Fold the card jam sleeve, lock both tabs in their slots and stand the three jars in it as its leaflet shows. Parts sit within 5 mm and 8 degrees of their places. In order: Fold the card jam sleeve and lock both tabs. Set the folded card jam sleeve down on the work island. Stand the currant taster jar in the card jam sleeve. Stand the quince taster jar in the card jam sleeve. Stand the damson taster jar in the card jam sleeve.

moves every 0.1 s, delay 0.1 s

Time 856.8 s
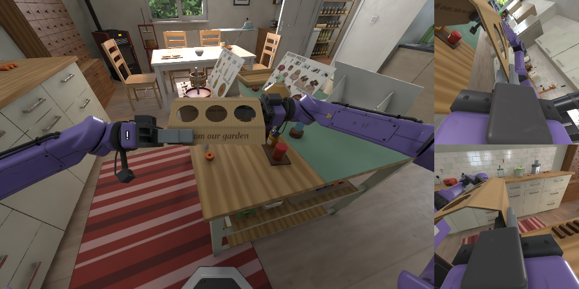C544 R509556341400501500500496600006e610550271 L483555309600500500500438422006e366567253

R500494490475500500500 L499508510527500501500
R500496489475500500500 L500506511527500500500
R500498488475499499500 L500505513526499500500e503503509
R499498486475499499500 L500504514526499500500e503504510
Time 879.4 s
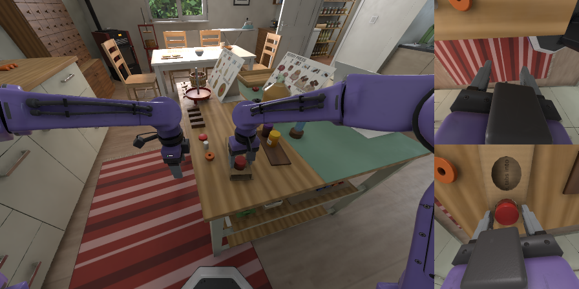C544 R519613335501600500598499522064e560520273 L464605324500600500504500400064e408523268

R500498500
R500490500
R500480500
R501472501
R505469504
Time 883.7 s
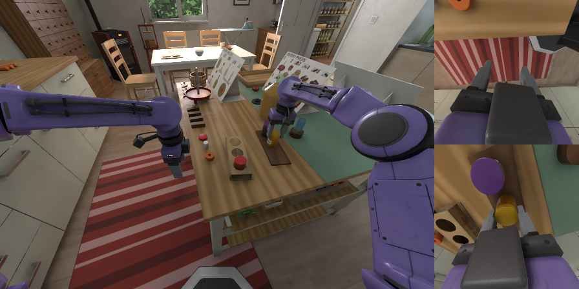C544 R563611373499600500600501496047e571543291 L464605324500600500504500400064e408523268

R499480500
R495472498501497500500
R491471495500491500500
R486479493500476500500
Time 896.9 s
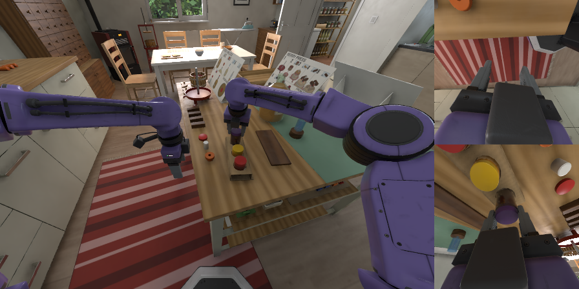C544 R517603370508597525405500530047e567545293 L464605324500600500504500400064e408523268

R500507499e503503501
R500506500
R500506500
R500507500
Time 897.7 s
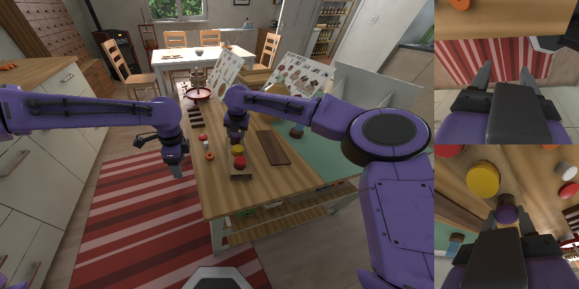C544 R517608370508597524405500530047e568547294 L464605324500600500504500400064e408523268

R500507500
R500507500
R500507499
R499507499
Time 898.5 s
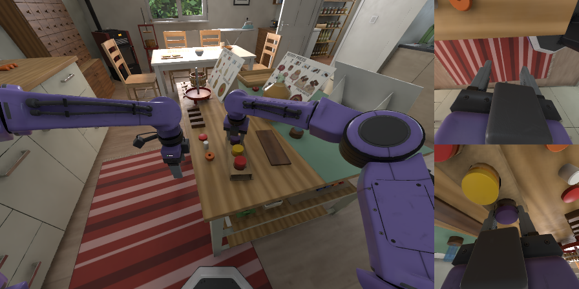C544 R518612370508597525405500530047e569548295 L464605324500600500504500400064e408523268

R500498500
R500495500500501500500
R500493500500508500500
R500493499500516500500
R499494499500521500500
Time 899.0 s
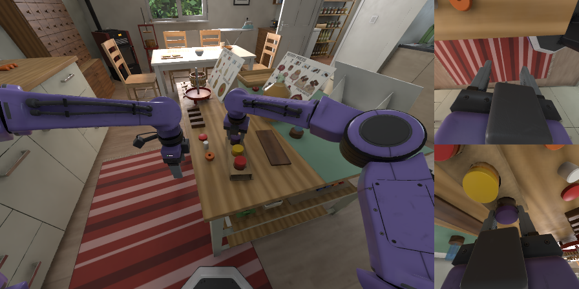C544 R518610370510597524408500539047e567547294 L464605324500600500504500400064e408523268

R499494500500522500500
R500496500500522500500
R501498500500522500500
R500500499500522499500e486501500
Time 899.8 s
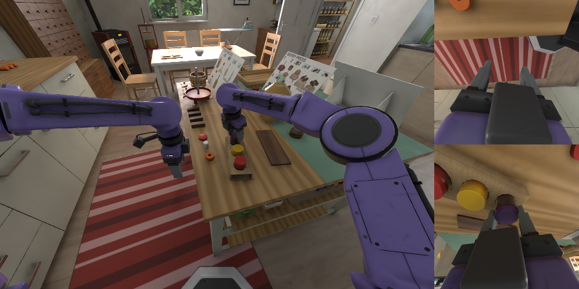C544 R518608370521597515442500581047e555546295 L464605324500600500504500400064e408523268

R500501499500522500500
R500501499501522500500
R500500500501522500500
R500500500500523499500
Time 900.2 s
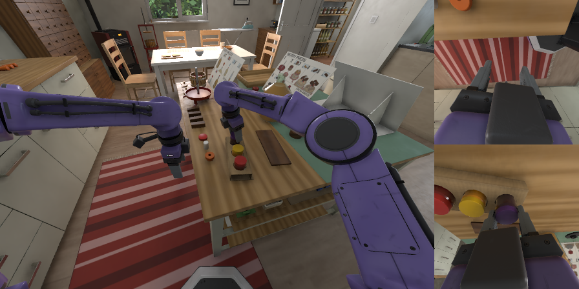C544 R518608370524597508471500596047e550548295 L464605324500600500504500400064e408523268

R500500499500522500500
R500501499500522500500
R500502499500522500500
R500503499500522500500
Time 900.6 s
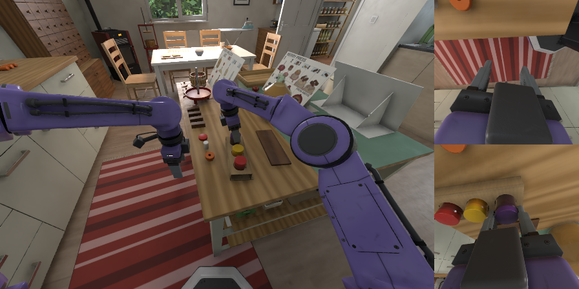C544 R518608370525597500501500600047e544552296 L464605324500600500504500400064e408523268

R500504499500522500500
R499505499500522500500
R500506499500522500500
R500506499500522500500
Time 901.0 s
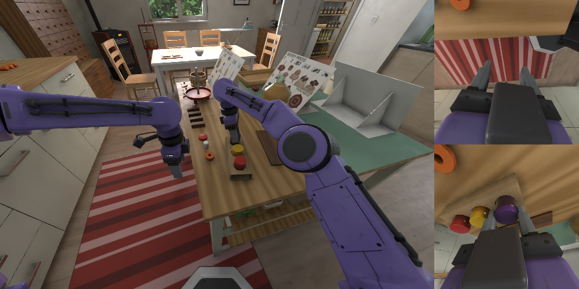C544 R518610369525597493526500597047e540558297 L464605324500600500504500400064e408523268

R500506500500521500500
R499506499500514499500
R500506499
R500503499500501500500
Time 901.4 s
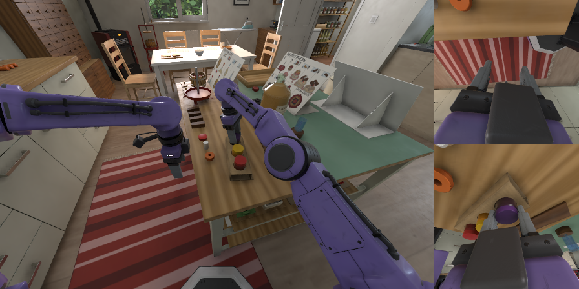C544 R518612369523597488548500588047e536565298 L464605324500600500504500400064e408523268

hold
hold
hold
hold
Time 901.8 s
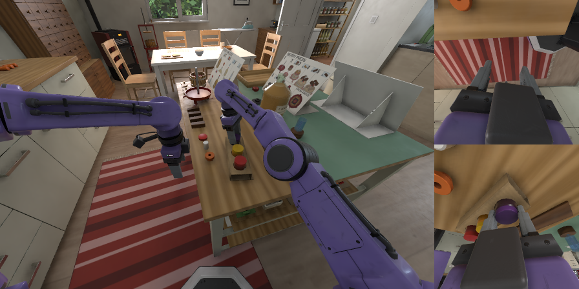C544 R518612369522597488548500588047e537565298 L464605324500600500504500400064e408523268

hold
hold
R501501499
hold
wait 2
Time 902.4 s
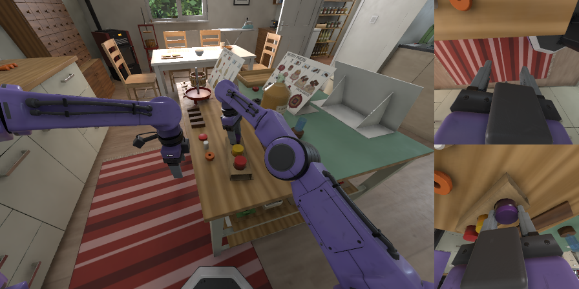C544 R518612369522597488548500588047e537564298 L464605324500600500504500400064e408523268

R499501499500500500510
R499501499500500500509
R500500499
R500493500502500503500
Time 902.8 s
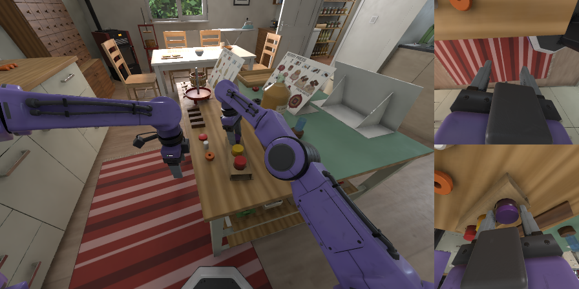C544 R518612369522597488548500588056e537564298 L464605324500600500504500400064e408523268

R499485500503500506500
R500475499505500509500
R501468495506500511500e534456490
R510461486506501511500
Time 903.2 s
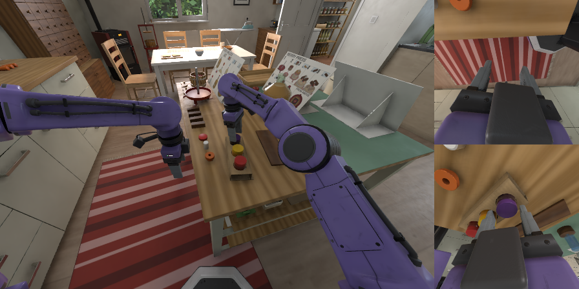C544 R518602368511599494548500588056e546551296 L464605324500600500504500400064e408523268

R517459474504500509500
R523460467503500507500
R523463466502500505500
R520471472502500504500
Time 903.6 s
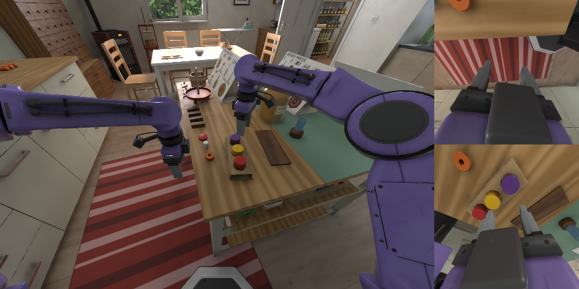C544 R526587357502600500548499588056e564533286 L464605324500600500504500400064e408523268

R514479480501500503500
R508490489
hold
hold
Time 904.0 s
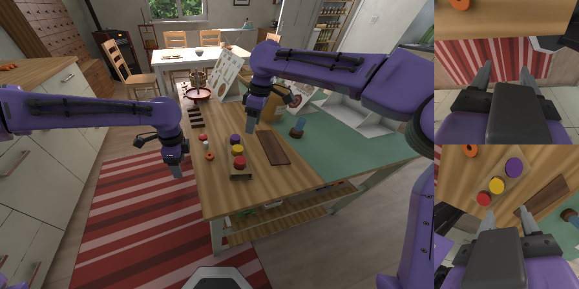C544 R529583353500600501548499588056e571528280 L464605324500600500504500400064e408523268

hold
hold
R500501500
R500501501
hold
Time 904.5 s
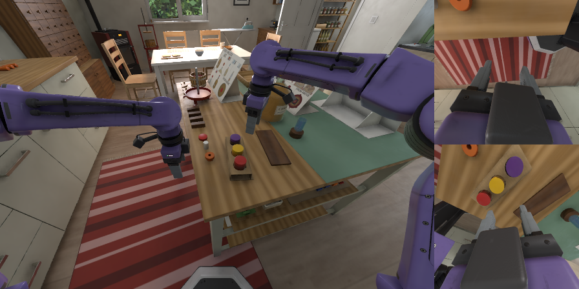C544 R529583353500600500548500588056e570528280 L464605324500600500504500400064e408523268

hold
hold
hold
hold
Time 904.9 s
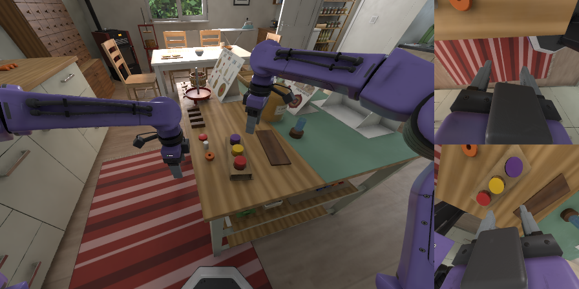C544 R529583353500600500548500588056e570528280 L464605324500600500504500400064e408523268

hold
hold
hold
hold
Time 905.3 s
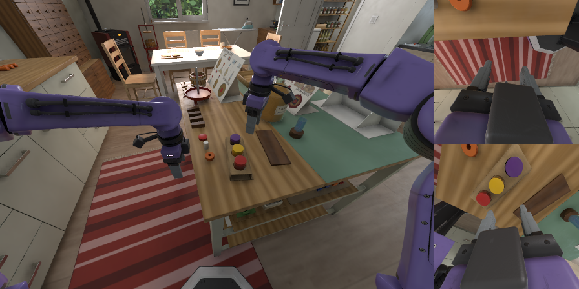C544 R529583353500600500548500588056e570528280 L464605324500600500504500400064e408523268

done
